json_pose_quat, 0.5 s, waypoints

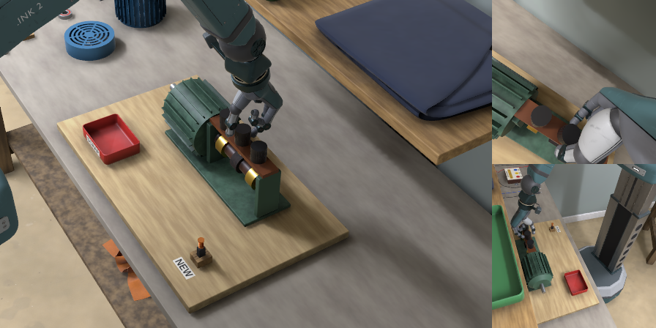R 655 2 1019, -31 23 -92, 87 -32 -37, 22, tips 16 21 124, 15 72 125, 7 44 69. Camera -200 -739 1979, 56 48 -68, 67 -74 3
{"arm": {"position": [0.655, 0.002, 1.019], "rotation": [0.184, -0.809, -0.554, 0.066], "gripper": 0.022, "thumb": [0.016, 0.021, 0.124], "index": [0.015, 0.072, 0.125], "middle": [0.007, 0.044, 0.069]}}

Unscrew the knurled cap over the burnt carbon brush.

{"arm": {"position": [0.653, 0.000, 1.020], "rotation": [0.238, -0.918, -0.299, -0.108], "index": [0.016, 0.072, 0.125], "middle": [0.006, 0.044, 0.074]}}
